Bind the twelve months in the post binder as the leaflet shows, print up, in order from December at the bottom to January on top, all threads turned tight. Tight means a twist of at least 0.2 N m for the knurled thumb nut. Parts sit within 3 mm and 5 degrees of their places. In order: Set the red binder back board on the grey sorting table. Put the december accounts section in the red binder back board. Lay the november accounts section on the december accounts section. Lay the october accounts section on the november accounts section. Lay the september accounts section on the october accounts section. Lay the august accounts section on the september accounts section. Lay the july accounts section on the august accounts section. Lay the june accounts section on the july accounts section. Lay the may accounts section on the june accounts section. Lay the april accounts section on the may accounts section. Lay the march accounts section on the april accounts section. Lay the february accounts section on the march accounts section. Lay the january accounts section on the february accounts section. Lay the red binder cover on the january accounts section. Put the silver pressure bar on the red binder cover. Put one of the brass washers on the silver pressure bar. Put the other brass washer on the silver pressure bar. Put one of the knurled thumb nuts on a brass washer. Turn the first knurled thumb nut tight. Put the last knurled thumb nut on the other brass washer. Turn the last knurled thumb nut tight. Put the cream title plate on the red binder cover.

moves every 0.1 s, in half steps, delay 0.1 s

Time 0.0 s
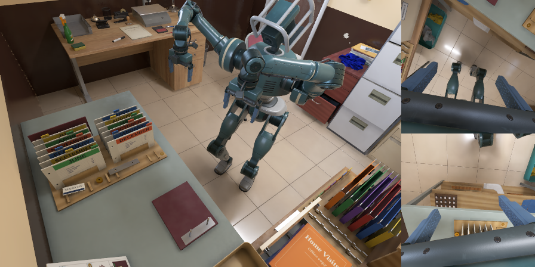C547 R488660497500600501579500439110e494606572 L549639409500600501421499561110e621598419

hold
R500496500 L500496500
R500486500e500486500 L500486500e500486500
R500472500e500472500 L500472500e500472500
R500460500e500460500 L500460500e500462500
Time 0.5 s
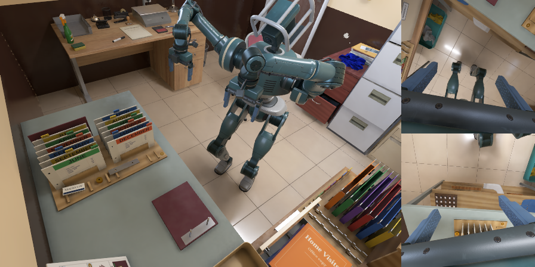C547 R488657497500600501579500439110e494605572 L549637409500600501421499561110e621597419

R500452500e502456499 L500452500e499458502
R500450500e502456499 L500450500e499456502
R500456500e500458500 L500456500e500458500
R500458500e500458500 L500456500e500458500
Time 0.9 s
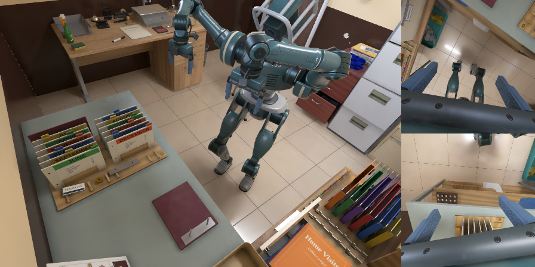C547 R488647497500600501579500439110e494596572 L549627409499600501421499561110e621589420

R500462500e500460500 L500460500e500458500
R500460500e500458500 L500460500e500458500
R500460500e500458500 L500460500e500458500
R500460500e500460500 L500460500e500460500
